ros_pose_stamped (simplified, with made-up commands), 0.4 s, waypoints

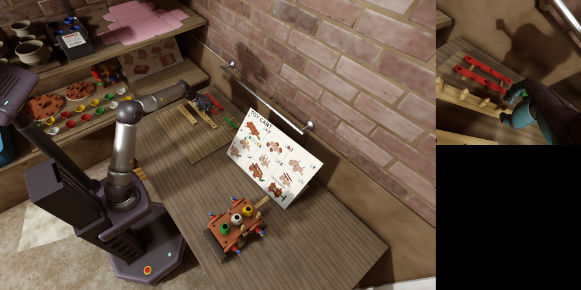R 667 236 884, 0 -1 -100, 99 -17 0, 26, tips 15 26 125, 24 67 126, 6 67 125, -10 40 66, -21 39 59. Base. Camera 169 -610 1865, 34 48 -81, 81 -58 -1
pose: {position: {x: 0.6666, y: 0.2362, z: 0.8835}, orientation: {x: 0.766, y: 0.643, z: -0.004, w: 0.002}}
gripper: {position: 0.0264}
thumb: {thumb_x: 0.0151, thumb_y: 0.0259, thumb_z: 0.1249}
index: {index_x: 0.0236, index_y: 0.0672, index_z: 0.1256}
middle: {middle_x: 0.0063, middle_y: 0.0674, middle_z: 0.1252}
ring: {ring_x: -0.0100, ring_y: 0.0401, ring_z: 0.0661}
little: {little_x: -0.0210, little_y: 0.0386, little_z: 0.0592}
base: {forward: 0.0000, left: 0.0000, turn_left: 0.000}

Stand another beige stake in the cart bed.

pose: {position: {x: 0.6662, y: 0.2354, z: 0.8641}, orientation: {x: 0.766, y: 0.643, z: -0.003, w: 0.002}}
thumb: {thumb_x: 0.0151, thumb_y: 0.0257, thumb_z: 0.1249}
index: {index_x: 0.0236, index_y: 0.0676, index_z: 0.1255}
middle: {middle_x: 0.0063, middle_y: 0.0673, middle_z: 0.1253}
ring: {ring_x: -0.0101, ring_y: 0.0400, ring_z: 0.0659}
little: {little_x: -0.0205, little_y: 0.0386, little_z: 0.0592}
